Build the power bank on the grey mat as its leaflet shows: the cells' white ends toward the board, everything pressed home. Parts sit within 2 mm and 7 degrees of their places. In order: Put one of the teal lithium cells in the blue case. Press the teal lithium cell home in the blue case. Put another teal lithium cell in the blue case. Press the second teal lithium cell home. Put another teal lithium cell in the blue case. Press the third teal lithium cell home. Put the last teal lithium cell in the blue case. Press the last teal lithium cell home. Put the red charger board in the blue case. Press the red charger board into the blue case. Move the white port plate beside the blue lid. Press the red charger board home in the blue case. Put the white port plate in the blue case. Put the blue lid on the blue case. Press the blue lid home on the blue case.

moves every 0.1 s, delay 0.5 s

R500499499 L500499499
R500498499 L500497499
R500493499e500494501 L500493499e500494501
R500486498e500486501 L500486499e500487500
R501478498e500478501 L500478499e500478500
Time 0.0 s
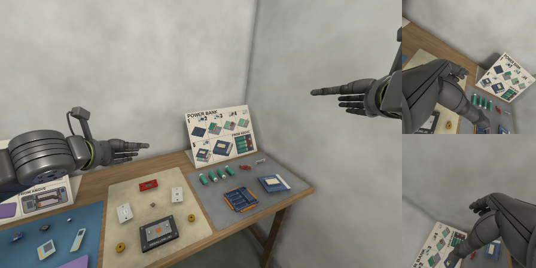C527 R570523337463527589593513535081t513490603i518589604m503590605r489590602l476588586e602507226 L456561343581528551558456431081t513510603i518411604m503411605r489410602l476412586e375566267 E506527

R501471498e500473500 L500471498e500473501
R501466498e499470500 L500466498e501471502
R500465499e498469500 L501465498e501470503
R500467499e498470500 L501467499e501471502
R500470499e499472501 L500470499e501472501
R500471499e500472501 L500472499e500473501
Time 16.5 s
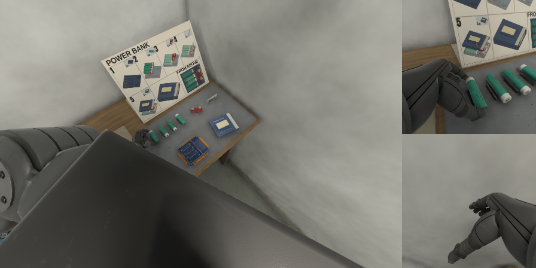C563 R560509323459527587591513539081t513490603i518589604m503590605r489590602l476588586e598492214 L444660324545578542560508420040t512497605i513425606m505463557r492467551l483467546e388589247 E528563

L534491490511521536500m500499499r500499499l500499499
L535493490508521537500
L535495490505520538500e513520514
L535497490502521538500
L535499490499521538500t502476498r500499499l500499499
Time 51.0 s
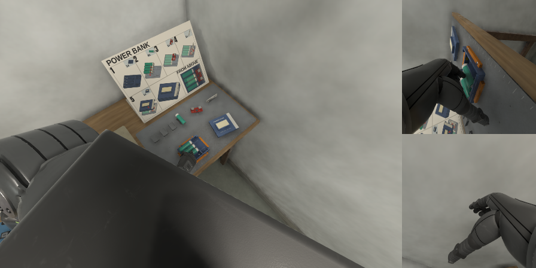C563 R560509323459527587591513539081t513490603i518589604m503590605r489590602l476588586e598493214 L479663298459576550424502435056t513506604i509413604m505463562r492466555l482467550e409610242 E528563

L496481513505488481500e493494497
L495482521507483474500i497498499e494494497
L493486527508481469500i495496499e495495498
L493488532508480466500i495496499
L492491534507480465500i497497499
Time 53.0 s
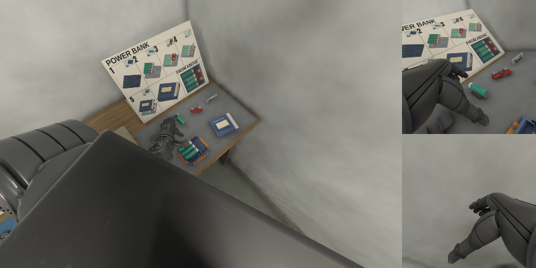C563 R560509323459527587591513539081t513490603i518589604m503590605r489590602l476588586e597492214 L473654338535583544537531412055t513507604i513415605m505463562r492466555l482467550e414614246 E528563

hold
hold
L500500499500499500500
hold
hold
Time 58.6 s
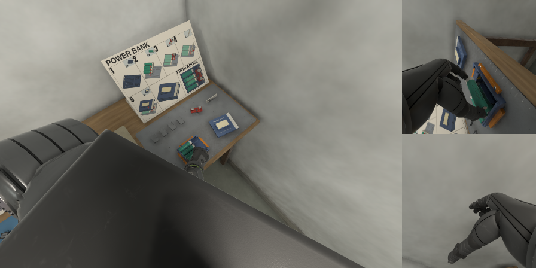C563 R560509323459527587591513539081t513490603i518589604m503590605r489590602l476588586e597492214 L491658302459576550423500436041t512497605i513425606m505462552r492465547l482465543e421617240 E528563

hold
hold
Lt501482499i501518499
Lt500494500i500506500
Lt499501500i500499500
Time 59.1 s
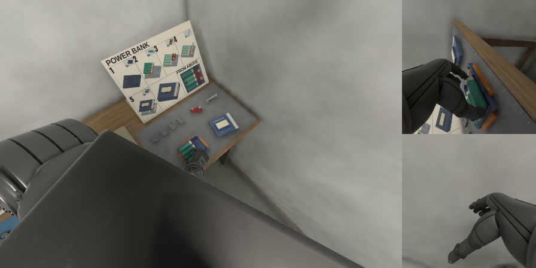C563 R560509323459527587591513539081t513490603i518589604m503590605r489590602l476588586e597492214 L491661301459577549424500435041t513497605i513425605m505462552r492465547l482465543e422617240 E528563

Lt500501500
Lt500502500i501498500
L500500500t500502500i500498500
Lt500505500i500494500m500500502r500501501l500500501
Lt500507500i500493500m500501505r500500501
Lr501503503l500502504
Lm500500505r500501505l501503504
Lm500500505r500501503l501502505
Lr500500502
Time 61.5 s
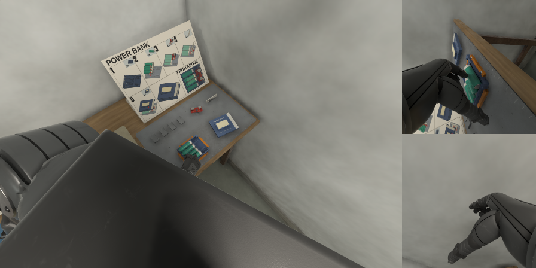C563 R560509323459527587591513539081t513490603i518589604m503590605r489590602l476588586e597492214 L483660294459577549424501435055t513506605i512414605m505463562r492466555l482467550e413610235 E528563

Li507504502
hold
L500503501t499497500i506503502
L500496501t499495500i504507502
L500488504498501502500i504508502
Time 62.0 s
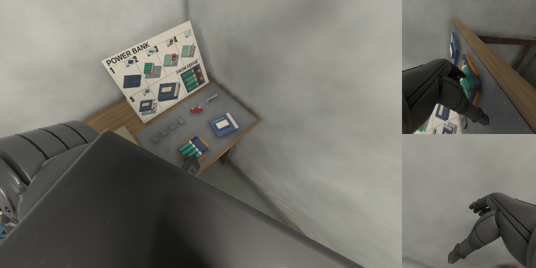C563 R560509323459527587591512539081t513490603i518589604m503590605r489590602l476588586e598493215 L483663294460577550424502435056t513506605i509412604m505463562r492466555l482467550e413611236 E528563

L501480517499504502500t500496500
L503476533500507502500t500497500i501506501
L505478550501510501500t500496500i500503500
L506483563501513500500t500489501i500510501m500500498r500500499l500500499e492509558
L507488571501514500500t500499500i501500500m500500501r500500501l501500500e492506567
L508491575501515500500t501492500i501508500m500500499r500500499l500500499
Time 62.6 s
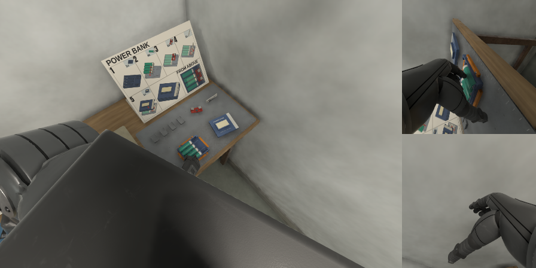C563 R560509323459527587591513539081t513490603i518589604m503590605r489590602l476588586e597492214 L483661294459577550423501436048t512502605i512418605m505463562r492466555l482467550e412611236 E528563

L508494576500515500500t500505499i500496499m500500501r500500501l500500501
L508496575500515500500
L507499575501515499500
L507501575501515499500
L506505575501514499500
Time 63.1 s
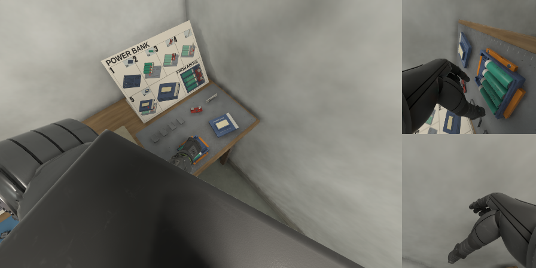C563 R560509323459527587591513539081t513490603i518589604m503590605r489590602l476588586e597492214 L486654316466576556415501448038t512495605i513425606m505463562r492466555l482467550e410613257 E528563

L506508572501514499500
L505512559501511499500
L503513544501509500500
L501510525
L500506511
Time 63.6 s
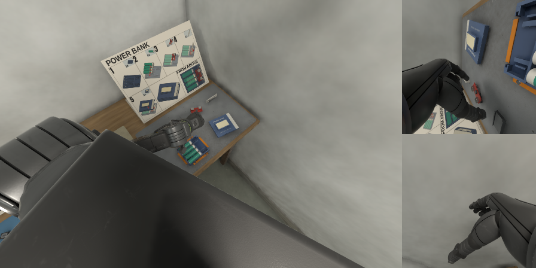C563 R560509323459527587591513539081t513490603i518589604m503590605r489590602l476588586e597492214 L490654345478575562406500466043t512498604i513423605m505463562r492466556l482467550e411610283 E528563

hold
hold
hold
hold
hold
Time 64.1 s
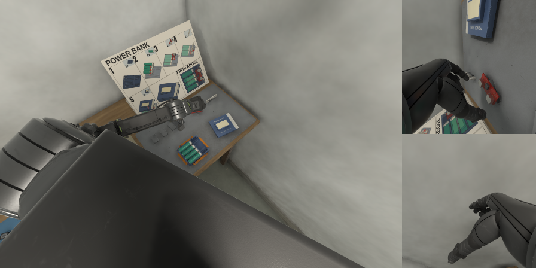C563 R560509323459527587591513539081t513490603i518589604m503590605r489590602l476588586e597492213 L492658365486575565402501479043t512499604i513423605m505463562r492466556l482467550e414606294 E528563

hold
L501500498
hold
hold
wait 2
L501505499
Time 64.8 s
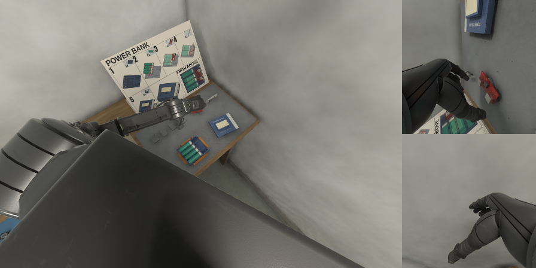C563 R560509323459527587591513539081t513490603i518589604m503590605r489590602l476588586e597492213 L492659366487575565402501479043t512499604i513423605m505463562r492466556l482467550e414606295 E528563

L501511499
L501515499
L500515499
hold
L500505499
hold
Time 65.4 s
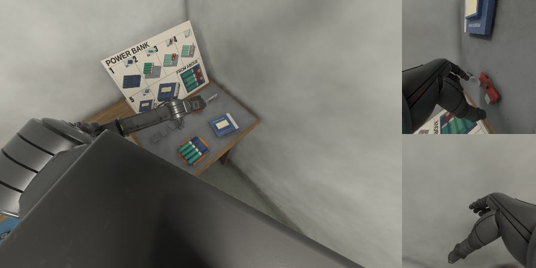C563 R560509323459527587591513539081t513490603i518589604m503590605r489590602l476588586e597492213 L492659366487575565402501479043t512499604i513423605m505463562r492466556l482467550e415607294 E528563

hold
hold
hold
hold
hold
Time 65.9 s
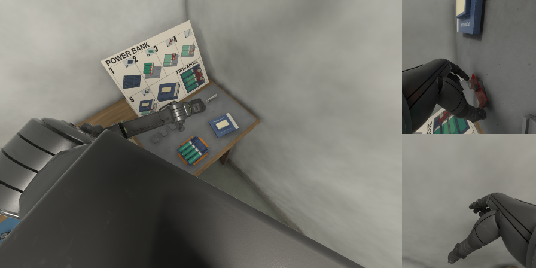C563 R560509323459527587591513539081t513490603i518589604m503590605r489590602l476588586e597492213 L492664366487575565402501479043t512499604i513423605m505463562r492466556l482467550e416608293 E528563

hold
L499499499
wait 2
L500499499t500493500i500506500
Lt500488500i500511500
Lt500495500i500504500r500500499l500500499
Lt501492500i501507500m500500498r500500498l500500498
Lt501493500i501506500m500500497r500500497l501500498
Lt501490500i501509500l501500498
L500494498500503500500t501488499i500511499m500500497r500500498l501499498
L500483494500508500500t502487499i501512499m500500497r500500498
L500473483500516500500t501486498i501513498r500500498l500500498
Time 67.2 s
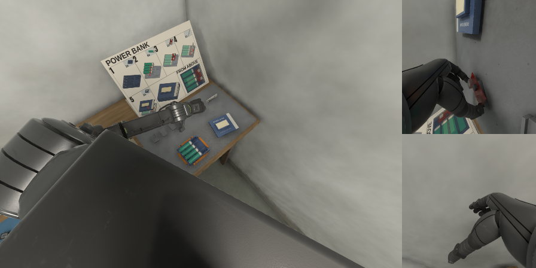C563 R560509323459527587591513539081t513490603i518589604m503590605r489590602l476588586e597492213 L492664366487575565402501479033t512492604i513429605m505463562r492466555l482467550e416608294 E528563

L501468465500526500500t501484498i501515498m500500497r500500498l500500498
L501471448500534500500i501516498r500500498
L502478434499539500500
L502486428499541500500m500500498r500499498l500499498
L503494425499542500500
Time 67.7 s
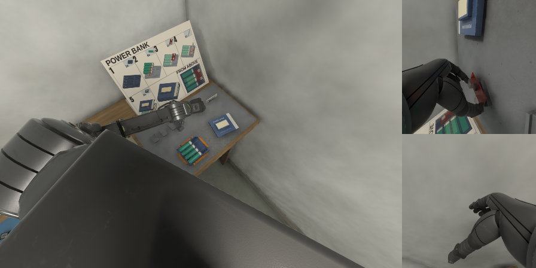C563 R560509323459527587591513539081t513490603i518589604m503590605r489590602l476588586e597492213 L492660364491574566401501486030t513490605i513431605m505463557r492466552l482467547e413605296 E528563

L502502428499541500500
L502509433499538500500m500499499r500499499l500499499
L500514441499534500500
L499519455499528500500
L498521469499523500500r499499499
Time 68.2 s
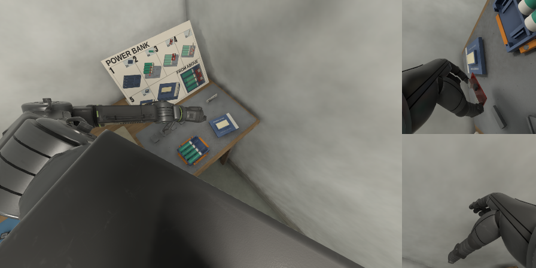C563 R560509323459527587591513539081t513490603i518589604m503590605r489590602l476588586e598492214 L495652341523574563406500535030t513490605i512431605m505463554r492466549l482466544e401585303 E528563

L498516482499515501500
hold
hold
hold
Lt500484497
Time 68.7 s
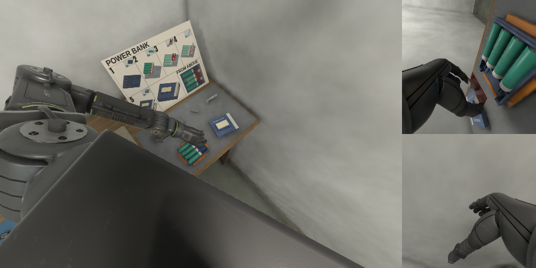C563 R560509323459527587591513539081t513490603i518589604m503590605r489590602l476588586e597492213 L497657319549574547430501572030t513490605i512431605m505462553r492465548l482465543e406573316 E528563

L500500499
hold
L500501499
L501505499
L502510499500500501500
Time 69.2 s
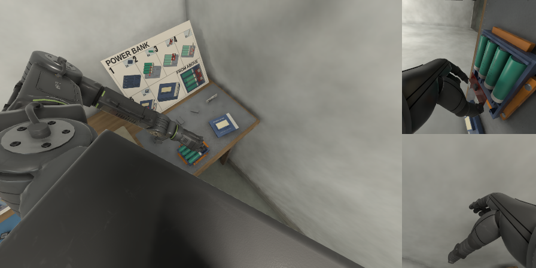C563 R560509323459527587591513539081t513490603i518589604m503590605r489590602l476588586e597492213 L496659317551575543436500577030t513490605i512431605m505462553r491464547l482465543e410571319 E528563

L502512500
L501511500
L500507499
L500504499
L500501499
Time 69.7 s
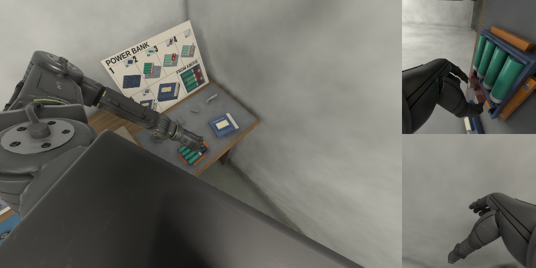C563 R560509323459527587591513539081t513490603i518589604m503590605r489590602l476588586e597492213 L496661317551575542436500577030t512489604i512431605m505462553r491464547l482465543e410572320 E528563

hold
hold
Lt500485498i502515498
Lt500493500i501507500
Lt500501500i499500500
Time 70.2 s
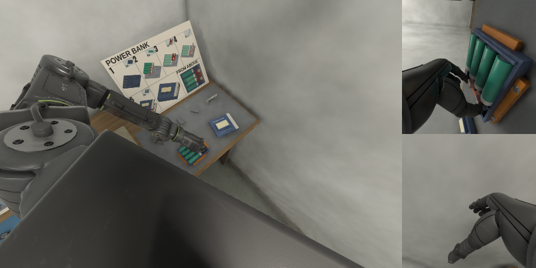C563 R560509323459527587591513539081t513490603i518589604m503590605r489590602l476588586e597492213 L497664317550575542436500577030t512489604i512431605m505462553r491464547l482465543e412574320 E528563

Li499499500
Lt500502500i499498500
Lt500503500i500497500
Lt500505500i500496500
Lt501512500i501489500m500501504r500501503l500500502
Lt501518499i501484499m500501506l500501503
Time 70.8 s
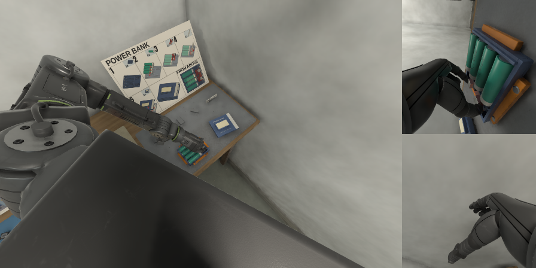C563 R560509323459527587591513539081t513490603i518589604m503590605r489590602l476588586e597492213 L497664317550575542436500577031t512490604i512430605m505462553r491464547l482465543e412574320 E528563

Lt502520499i501481498m500501506r500502506
Lt502522498i501478497m500500505l501502504
Lt502525497i501476496m500500504r500500503l500501503
Lt502527495i501474494r500500502l500500502
Lt502530493i501471492r500500502l500500501
Lt501522496i500479496l501500502
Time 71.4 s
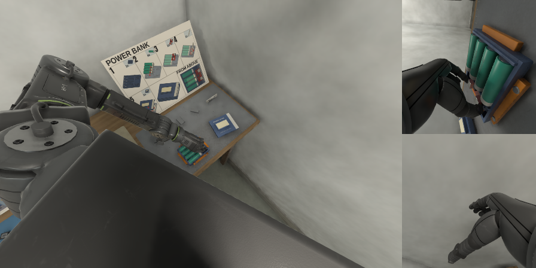C563 R560509323459527587591513539081t513490603i518589604m503590605r489590602l476588586e597492214 L497664317551575542436500577031t512490605i513430606m505463557r491465550l481466545e412574320 E528563

Lt501509499i500492499m500500499r501500500l501500501
Lt501500500i500500499m500500497r500500497l501500498
Lt501497500i500503500
Lm500500497
Li500502499m500500497r500500498l500500498
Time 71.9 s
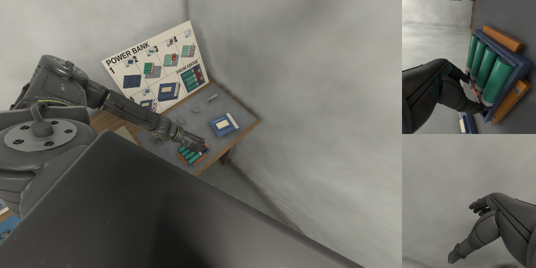C563 R560509323459527587591513539081t513490603i518589604m503590605r489590602l476588586e598492214 L497664317550575543436500577030t512490606i513431608m505463562r491466555l482467549e412574320 E528563

Lr500500498
L500498500
L500492500i501501499m500500497r500500498l500499498
L494489506502501501500
L485488515505501504500t500493500i500501499r500499498
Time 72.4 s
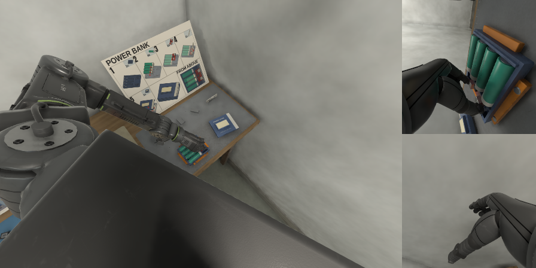C563 R560509323459527587591513539081t513490603i518589604m503590605r489590602l476588586e597492214 L497664317550575543436500577030t512490606i513433608m505463558r492466552l482467546e412574320 E528563

L480491519506500505500i500501499m500499498r500499498l500499498
L480496519506500506500i500501499
L485503513505500504500i500501499r500499499
L491508507i500501499r500499499
L496513502i500501499
L499515500i500501499r500499499
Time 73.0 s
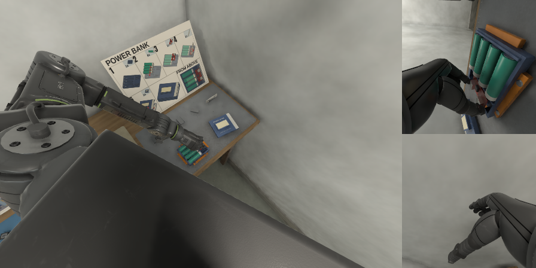C563 R560509323459527587591513539081t513490603i518589604m503590605r489590602l476588586e597492213 L494661320549575544436496577032t513492606i513432608m505463554r492466549l482466544e410569320 E528563

L499514499i501501499
Lt503492500i501501499
Lt506491500
L500506501t507491501
hold
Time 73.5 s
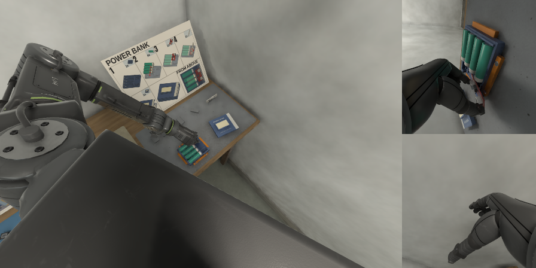C563 R560509323459527587591513539081t513490603i518589604m503590605r489590602l476588586e597492213 L490662325546575548437490577033t511492606i512432608m505462553r492465547l482465543e410569320 E528563

hold
L500502501t501491500i503503500
L500496501t499495500i501501500
L501487502501498502500t499500500i500499500
L504479505501492501500t500501500
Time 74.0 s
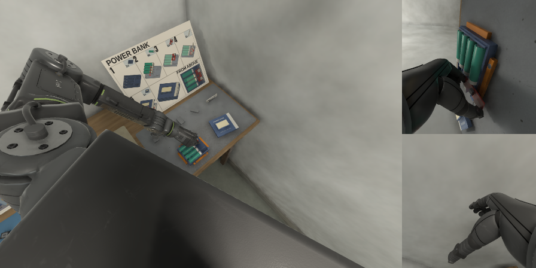C563 R560509323459527587591513539081t513490603i518589604m503590605r489590602l476588586e597492214 L490665325547574548437490577036t511495606i510430608m506462553r492464547l482465543e410570321 E528563

L507474510500486499500t500501500i499497499
L510476518500480498500t500502500i499497499
L511481526500476498500t500503500i500496499
L513485533500472498500t500503500
L516487542501467498500t500505499i500493499m500500501r500501501l500500501e497542473
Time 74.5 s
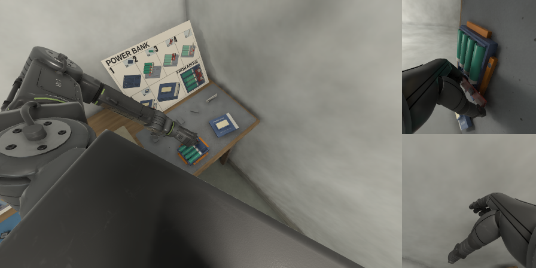C563 R560509323459527587591513539081t513490603i518589604m503590605r489590602l476588586e597492213 L490663325546575548436490576038t513496606i511430608m506462553r492464547l482465543e409569320 E528563

L519489549501462497500t500507499i501488498m500500503
L522491554501458497500t500508498i501486497r500500504l501502504
L523493555501457496500t500506498i502488497m500500505r500501504l500501503
L523495556501456496500t500504499i501492498m500500505r500501506l501502505
L524497555501456496500t500503499m500500505
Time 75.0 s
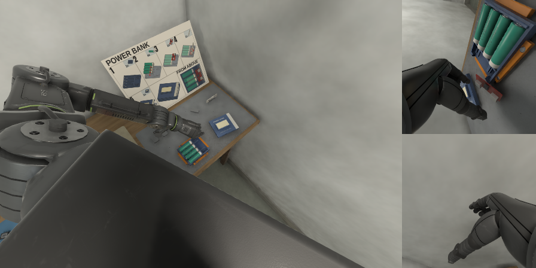C563 R560509323459527587591513539081t513490603i518589604m503590605r489590602l476588586e598492214 L494655334532575558417492555042t513500606i511429608m506462553r492464547l482465543e402579310 E528563

L525500555501457497500m500501504r500501504l501501503
L525502555501457497500i500498499r500500502
L525505554501458497500l500500501
L524507551501460497500e581523505
L521510540501467497500
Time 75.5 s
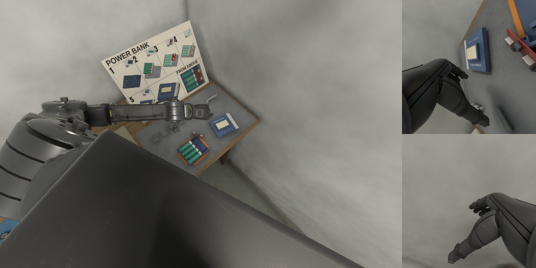C563 R560509323459527587591513539081t513490603i518589604m503590605r489590602l476588586e597492213 L502653355499574567400495504058t513509604i512415605m506463559r492466553l482467547e414599304 E528563

L516510528501475498500
L510508515501485499500
hold
hold
hold
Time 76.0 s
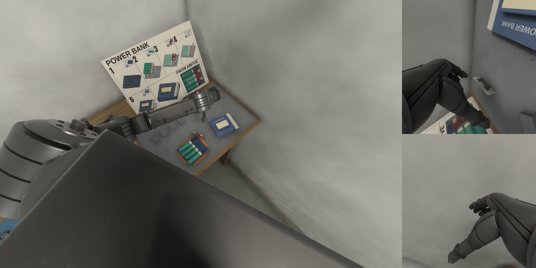C563 R560509323459527587591513539081t513490603i518589604m503590605r489590602l476588586e597492213 L509655377466575557413499450059t513510603i512415605m506464562r492466555l482468550e442611304 E528563

hold
hold
hold
hold
L500500499
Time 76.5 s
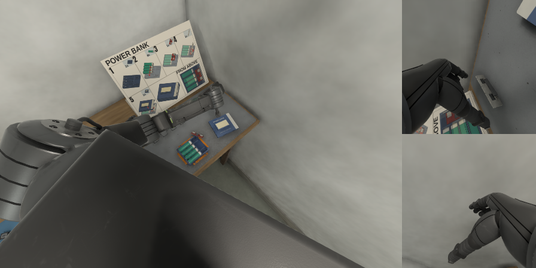C563 R560509322459527587591513539081t513490603i518589604m503590605r489590602l476588586e597492213 L512658382458575550424500436059t513510603i512415605m506464562r492466555l482467550e451612305 E528563

L500506498
L501512498
L501516498
L501516499
L500511499
L500506499499500499500
hold
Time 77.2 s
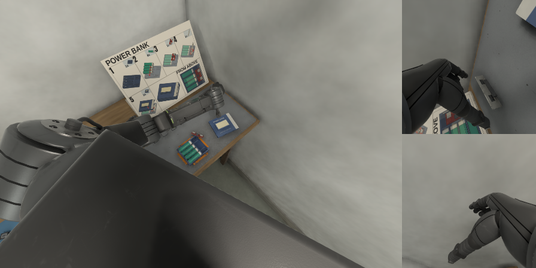C563 R560509323459527587591513539081t513490603i518589604m503590605r489590602l476588586e597492213 L512659382458575550424500436059t513510603i512415605m506464562r492466555l482467550e451612304 E528563

hold
L499499499
hold
hold
hold
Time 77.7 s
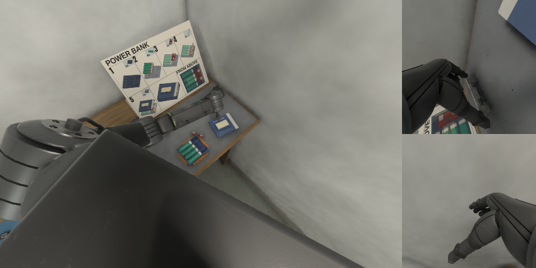C563 R560509323459527587591513539081t513490603i518589604m503590605r489590602l476588586e597492213 L513664382458576550424500436059t513510603i512414605m506464562r492466555l482467550e453613303 E528563

Lt500493501i500503500
Lt500490501i500505500
Li500504500
Lt500494500i500500499
Lt500492502i500502501
Lt500484502i501511502m500500497r500500498l500500498
L499498500t500477501i501519502l501500498
L499491499501502500500r500500497
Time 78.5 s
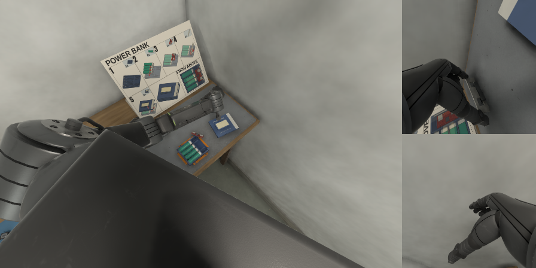C563 R560509323459527587591513539081t513490603i518589604m503590605r489590602l476588586e597492213 L513664382458576550424500436049t513504604i512420606m506464562r492466555l482467550e453613303 E528563

L497485498500505501500t499485500i500513501m500500497l501500498
L494477488500513500500t499486499i499509500r500500498
L491474474500522500500t500485499i500511500m500500497r500500498l500500498
L488476458500530500500t500484499i500511500m500500497r500500498l500500498
L486480447500536500500r500500498
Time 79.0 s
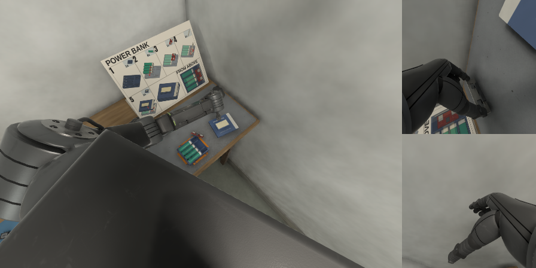C563 R560509323459527587591513539081t513490603i518589604m503590605r489590602l476588586e597492214 L513663382458576550423500436036t514494606i514429608m506464560r492466553l483467548e452613304 E528563

L485486441500538500500
L484490439500540500500m500499498r500500498l500499499e432466502
L484494438499540500500
L483497438499540500500t500496499i499498498m500500508r499500506l500500505
L483500439498540500500t499504499i498493498r499498505
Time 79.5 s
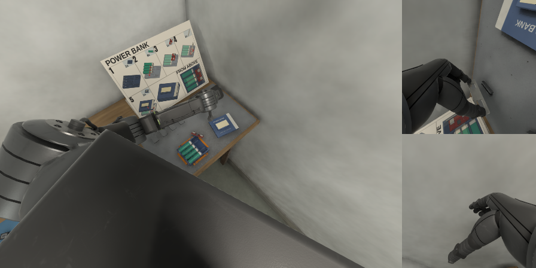C563 R560509322459527587591513539081t513490603i518589604m503590605r489590602l476588586e597492213 L510654372474576560408500460036t513495606i513430608m506463555r492466550l483467545e434610303 E528563

L487501452499531500500t499510500i499489498r500500506
L491500470t500515500i500487498m500500502r500500502
L496500486t500515500i501487499
hold
Li500496500
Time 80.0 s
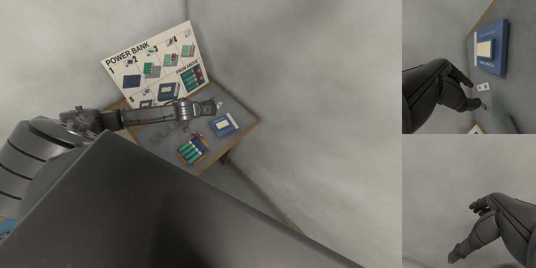C563 R560509323459527587591513539081t513490603i518589604m503590605r489590602l476588586e597492213 L505651349508575566401499512016t513480605i513440607m506464560r492466553l482467548e411596304 E528563

hold
hold
L498501496494501502500t500502500i500498500
L495502494487502504500
L491505491478504508500
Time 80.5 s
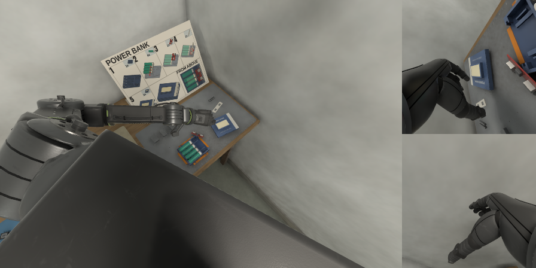C563 R560509323459527587591513539081t513490603i518589604m503590605r489590602l476588586e597492213 L504652342518576563404500528041t513497605i513424606m506464562r492466555l482467550e407591305 E528563

L488507490471505510500
L486509489467505512500
L485509488464505513500e515481523
L486508487464506513500
L488507487464506511500
L492505488469506509500
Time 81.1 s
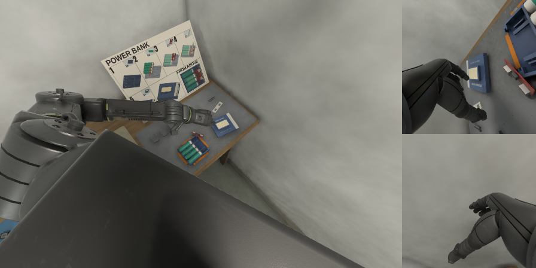C563 R560509323459527587591513539081t513490603i518589604m503590605r489590602l476588586e597492214 L502653340516585551405499531045t513500604i513422606m506464562r492466555l482467550e408584312 E528563

L494503490476505506500
L497502493485503504500
hold
L499500498
hold
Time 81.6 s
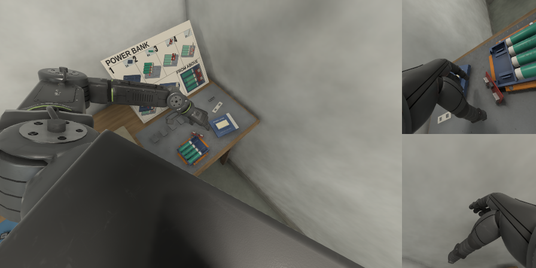C563 R560509323459527587591513539081t513490603i518589604m503590605r489590602l476588586e597492213 L496658334501600507408499538045t513500604i513422606m506464562r492466555l482467550e414580319 E528563

hold
hold
L501507499501499501500
L501513498501499502500
L501517498
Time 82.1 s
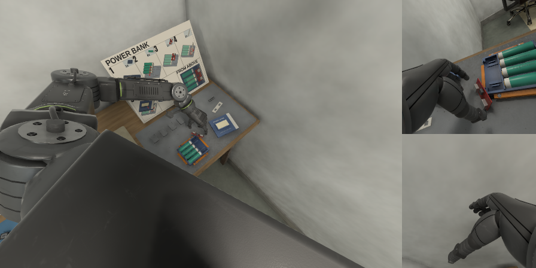C563 R560509323459527587591513539081t513490603i518589604m503590605r489590602l476588586e597492213 L494659332497599490409501541045t513500604i513422606m506464562r492466555l482467550e417582319 E528563

L501516498
L500512498
hold
hold
hold
hold
